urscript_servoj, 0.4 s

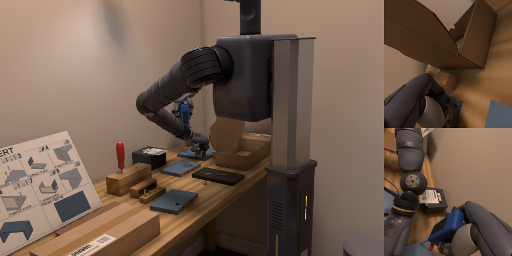R joints 70 49 -77 90 96 -55 -28, 569 -173 204, -3 3 -100, 47 88 1, 35, tips 15 20 124, 23 71 125, 6 71 125, -10 43 56, -22 41 51. L joints 66 -1 -111 59 -38 25 75, 471 -194 29, 23 -34 -91, 44 87 -21, 0, tips 21 -44 80, 17 -48 125, 6 -44 74, -10 -41 66, -22 -39 60. Torso joints 747. Base. Camera -713 1053 569, 69 -69 -23, -71 -70 -4
servoj([1.2250, 0.8521, -1.3425, 1.5668, 1.6695, -0.9519, -0.4816]) # right
rq_move(161) # right
set_thumb([0.015, 0.020, 0.124]) # right
set_index([0.023, 0.071, 0.125]) # right
set_middle([0.006, 0.071, 0.125]) # right
set_ring([-0.010, 0.043, 0.056]) # right
set_little([-0.022, 0.041, 0.051]) # right
servoj([1.1459, -0.0261, -1.9404, 1.0218, -0.6677, 0.4330, 1.3065]) # left
rq_move(255) # left
set_thumb([0.021, -0.044, 0.080]) # left
set_index([0.017, -0.048, 0.125]) # left
set_middle([0.006, -0.044, 0.074]) # left
set_ring([-0.010, -0.041, 0.066]) # left
set_little([-0.022, -0.039, 0.060]) # left
set_torso([0.747])
set_base([0.000, 0.000, 0.0000])

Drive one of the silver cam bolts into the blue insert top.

servoj([1.2354, 0.8514, -1.3361, 1.5656, 1.6753, -0.9649, -0.4783]) # right
rq_move(199) # right
set_thumb([0.019, 0.061, 0.108]) # right
set_index([0.021, 0.049, 0.119]) # right
set_middle([0.005, 0.050, 0.117]) # right
set_ring([-0.010, 0.043, 0.055]) # right
set_little([-0.021, 0.041, 0.051]) # right
servoj([1.1322, -0.0354, -1.9402, 0.9961, -0.6693, 0.4420, 1.2966]) # left
set_index([0.017, -0.045, 0.123]) # left
set_ring([-0.010, -0.040, 0.066]) # left
set_base([0.000, 0.000, -0.0006])
